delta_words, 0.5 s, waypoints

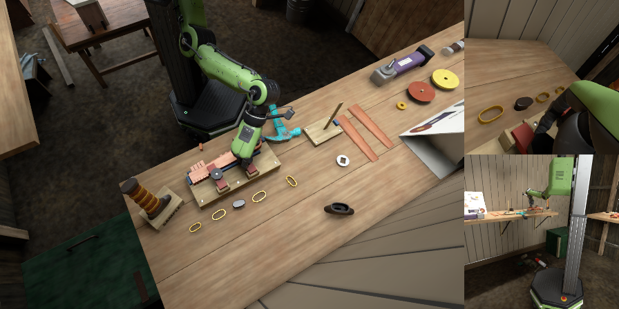R 45 708 319, 5 100 -4, -53 -1 -85, 14, tips 0 26 122, 20 64 124, 7 45 63, -10 42 56. Base. Camera 1623, -1 90 43, 100 1 0

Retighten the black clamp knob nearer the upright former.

R left 4 up 1 away 2 tipnear 2 cw 8 tipright 4 close 13t526536486i502470485m500500499r500501499 B500500500
